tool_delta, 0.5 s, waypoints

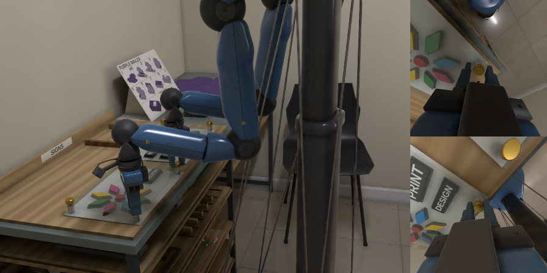R -131 652 1512, 0 100 0, 88 0 48, 25. L -234 652 1206, 0 100 0, 31 0 -95, 35. Base. Camera 1533, -2 35 94, 100 5 0

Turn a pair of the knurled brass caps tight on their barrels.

R500500500500500633490 L500500501500500500500 B500499500
